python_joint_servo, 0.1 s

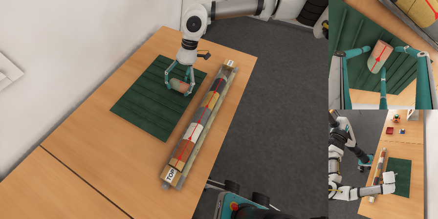R joints 115 71 -118 87 -73 74 109, 557 -390 26, 2 20 -98, 13 97 20, 85, tips 0 -52 200, 41 24 200, -41 24 200. Torso joints 230. Base. Camera 445 49 584, 21 -46 -86, -92 -39 -1
arm.servo_j([2.007, 1.244, -2.052, 1.517, -1.282, 1.297, 1.897])
arm.gripper.move(0.085)
arm.move_thumb(0.000, -0.052, 0.200)
arm.move_index(0.041, 0.024, 0.200)
arm.move_middle(-0.041, 0.024, 0.200)
torso.move(0.230)
base.move(0.000, 0.000, 0.000)

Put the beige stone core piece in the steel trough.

arm.servo_j([1.987, 1.266, -2.039, 1.499, -1.229, 1.280, 1.844])
arm.move_index(0.041, 0.025, 0.199)
